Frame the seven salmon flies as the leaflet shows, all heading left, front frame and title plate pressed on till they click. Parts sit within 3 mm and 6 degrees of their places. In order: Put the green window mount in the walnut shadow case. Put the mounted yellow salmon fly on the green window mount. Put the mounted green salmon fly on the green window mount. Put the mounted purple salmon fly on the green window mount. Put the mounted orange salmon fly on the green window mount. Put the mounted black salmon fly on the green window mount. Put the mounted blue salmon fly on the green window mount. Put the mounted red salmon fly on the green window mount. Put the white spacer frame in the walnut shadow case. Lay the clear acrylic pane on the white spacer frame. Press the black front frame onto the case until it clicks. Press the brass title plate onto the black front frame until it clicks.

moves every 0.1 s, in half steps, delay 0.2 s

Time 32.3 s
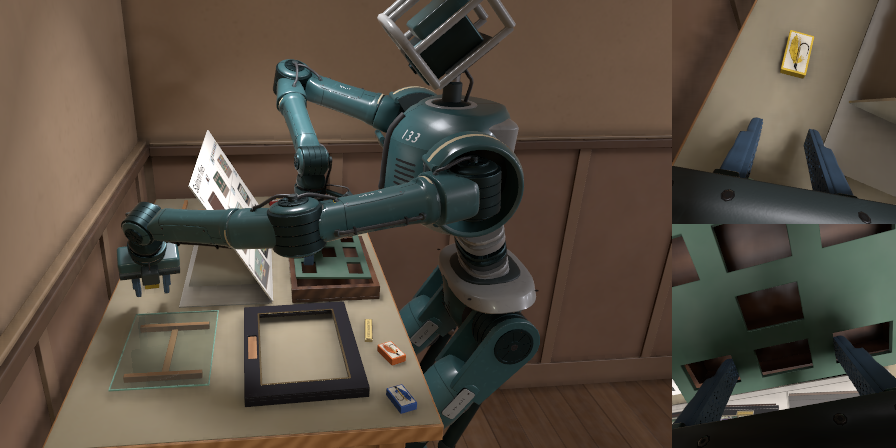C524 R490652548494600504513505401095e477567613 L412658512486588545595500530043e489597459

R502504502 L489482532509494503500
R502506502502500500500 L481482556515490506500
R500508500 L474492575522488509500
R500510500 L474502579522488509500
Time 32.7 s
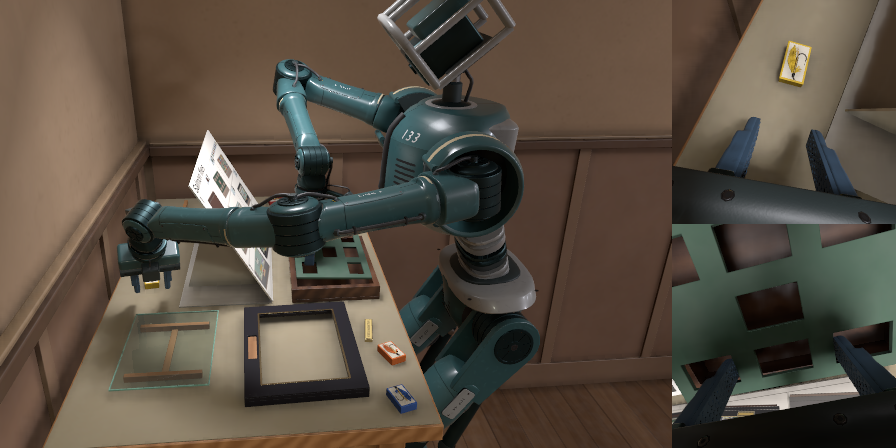C524 R490653548494600505513506401095e477567612 L411655516483586548594500533048e488597462

R500512500 L477506571520488509500
R504508497 L482510550515490508500
R505504495 L489514530509494505500
R506504497500500498500 L494508513
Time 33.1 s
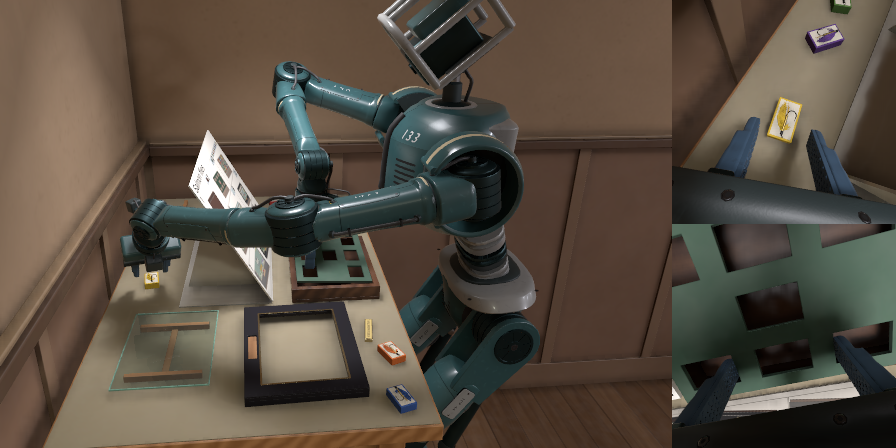C524 R490655548495600505513506401095e477568612 L406655531475578558591500541048e487601468

R502508500497500494500 L499504504502500502500
R500512500497500492500 L500500500
R500514500497500492500
R500516500
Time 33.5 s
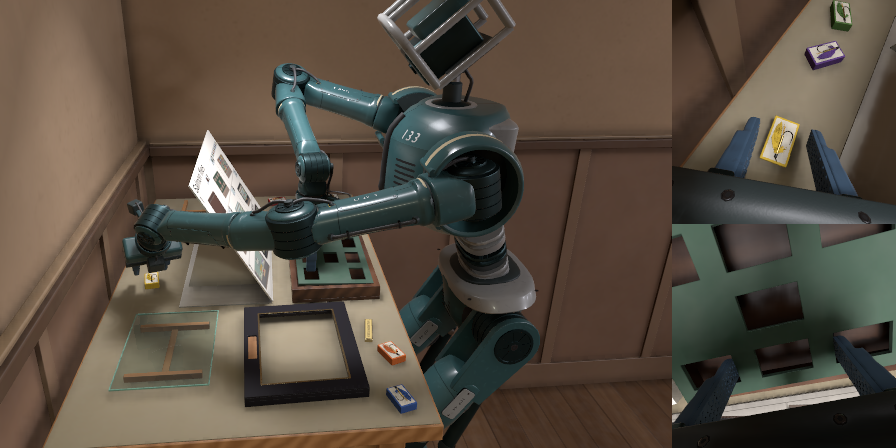C524 R491656547496600504513505401095e476569612 L404657535471574560590500543048e487603470

R498518500
R498518500
R498516500
R500512500
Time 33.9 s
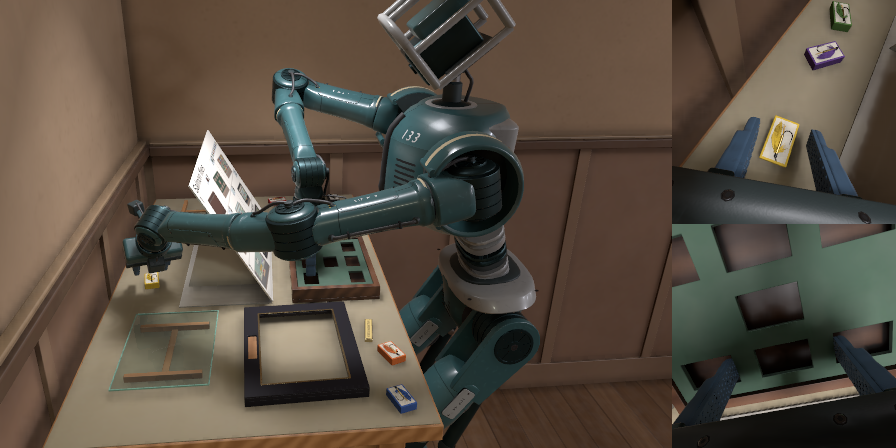C524 R491659547500600503513503401095e476573613 L404657535471574561590500543048e487603470

R500510500
hold
hold
hold
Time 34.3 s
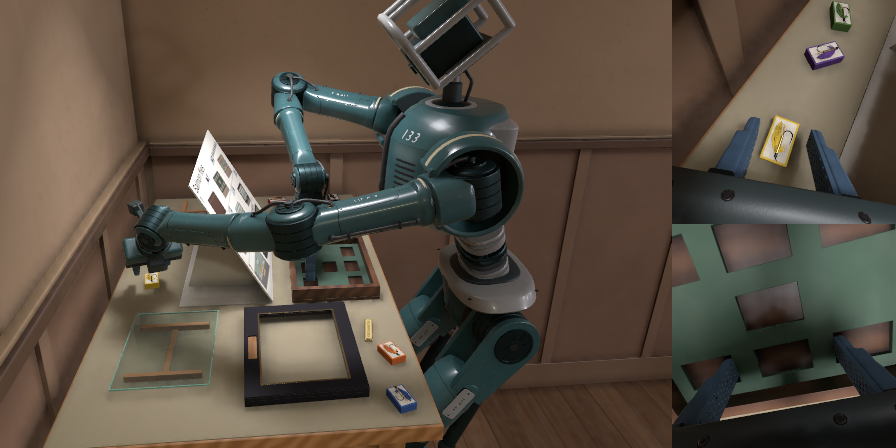C524 R491662547499600503513503401095e475574612 L404657535471574561590500543048e487603470

L500512500
L500524500
L502528500
L502522500
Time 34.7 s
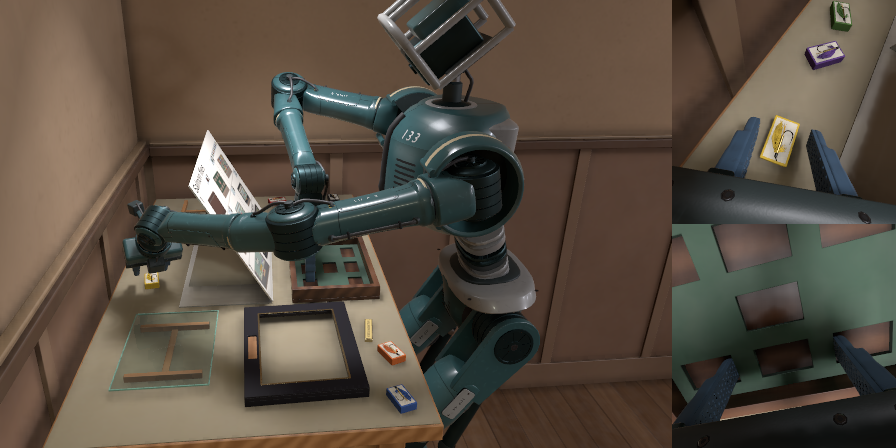C524 R491663547499600503513503401095e475575612 L404658535471574561590500543048e487604470

L500512500
L498504500
hold
hold
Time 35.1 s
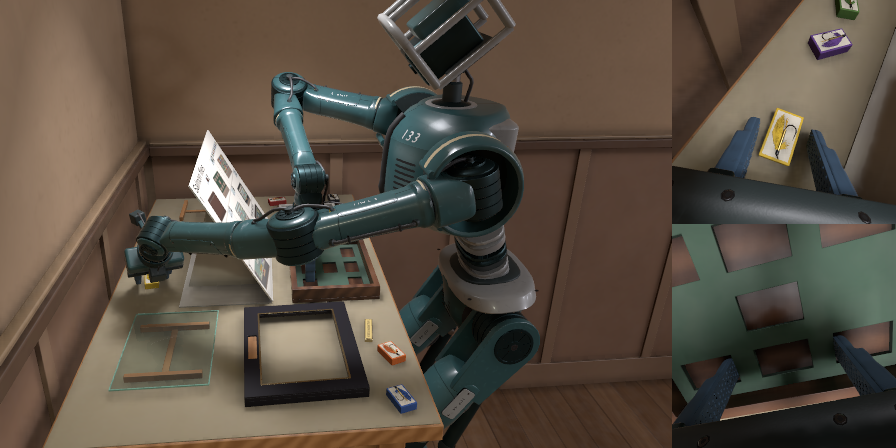C524 R491663547499600503513503401095e475574612 L405663535471574561590500543048e488606472

R500500500500500500512 L500500500500500498460
L500500500500500498460
L500498500500500500460
L500500500500500502465
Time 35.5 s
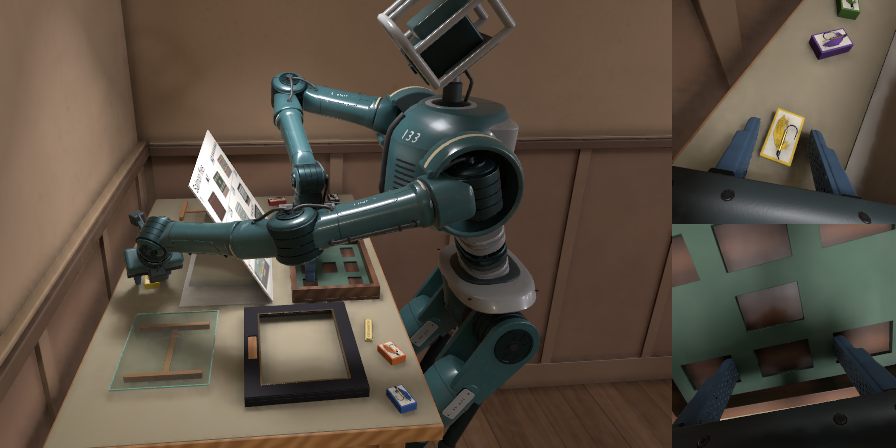C524 R490663547499600503513503401099e475574612 L405663535472574561590499543044e488606472

hold
hold
R500496500 L500498500
R500468500e507472503 L500494500
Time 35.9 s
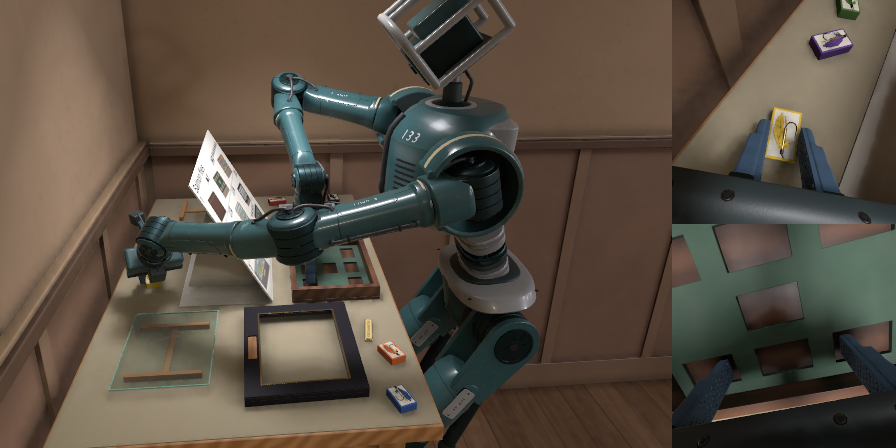C524 R491663547499600503513503401107e475574612 L405663535471574561590500543028e488606472

R498440502 L503486495
R484428517 L515478479500502498500
R467428534 L525474457500504498500
R451430548 L542476436502506498500
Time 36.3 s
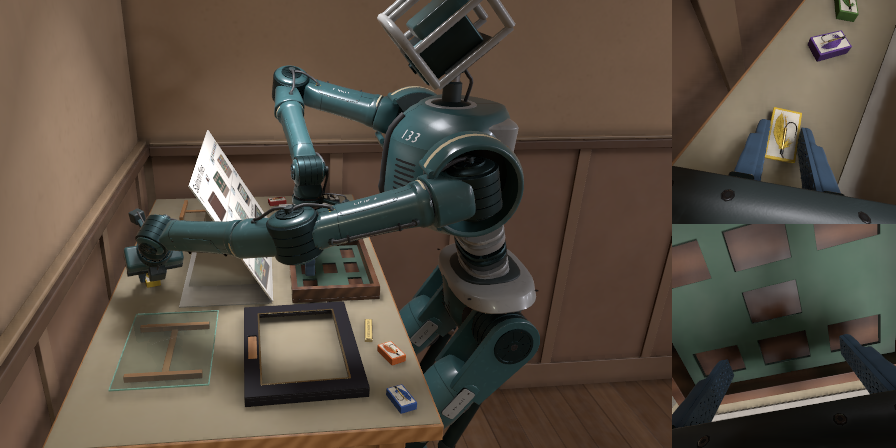C524 R490656548499600503513503401107e477569614 L405661535471574561590500543028e488605471

R442436556 L559478424502508500500
R439440559 L570480420502510500500
R439444561500500500500 L575484425502510498500
R437444561e535492553 L580486430501508496500
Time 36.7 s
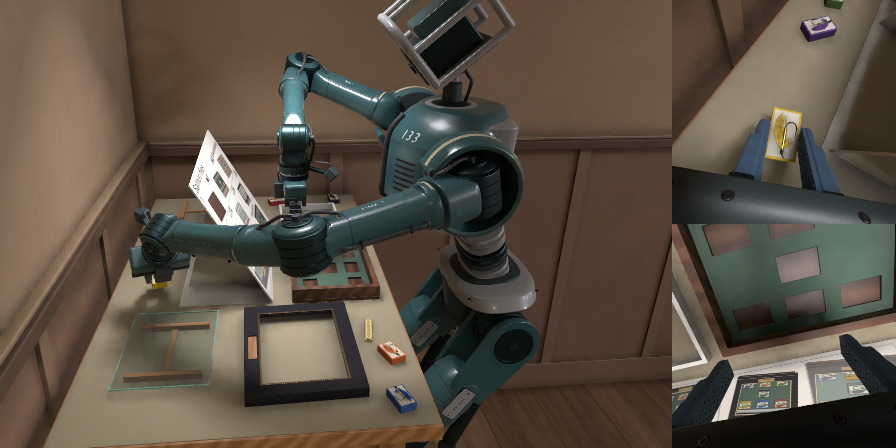C524 R481641557500600503513503401107e483564628 L413656522474574562592499540028e493602452

R437444561500500500500e533490543 L587486435502508498500
R441448558e528492534 L590486443502508498500
R446452553500500500500e522494525 L593488448500508498500
R456462542 L596486454498508498500
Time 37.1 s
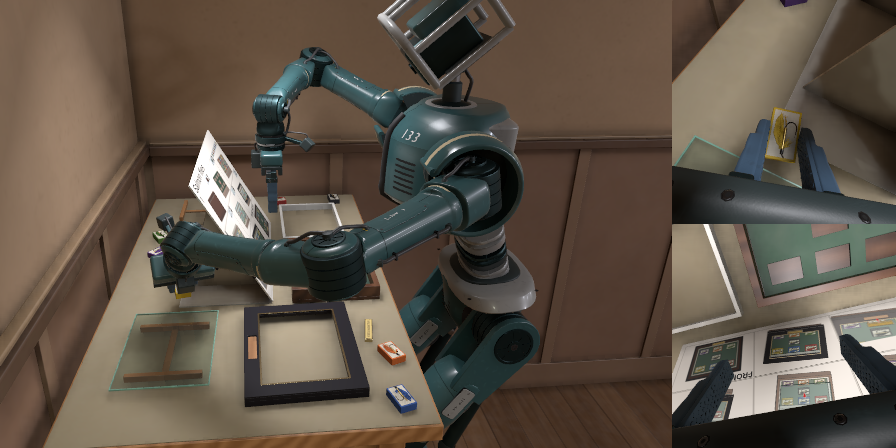C524 R467629570500600502513502401107e491562640 L431652507478574564594498534028e505600431

R470476527 L597482458498508498500
R484488513 L600478470498508498500
R497496505 L603476483499508496500e569474461
L603480508498508490500e550476474
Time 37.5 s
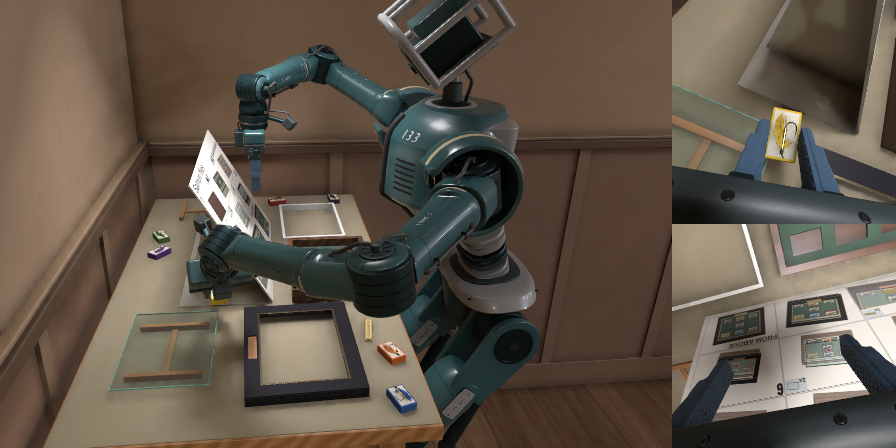C524 R458620579501600502513502401107e495561644 L451649496482575564596498529028e521597417

L600486532500510486500
L589494559499512484500
L571498578500514486500
L554502593500516490500
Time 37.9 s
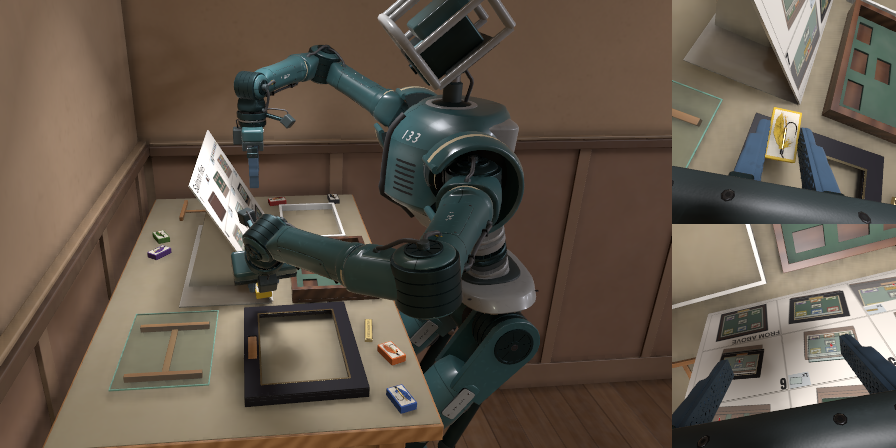C524 R457620579500600502513502401107e495561644 L473644497490576564597493524028e533593411

L536506599499518494500
L523510604499518496500
L515510607500516500500e412508567
L511512606501512504500e420504568
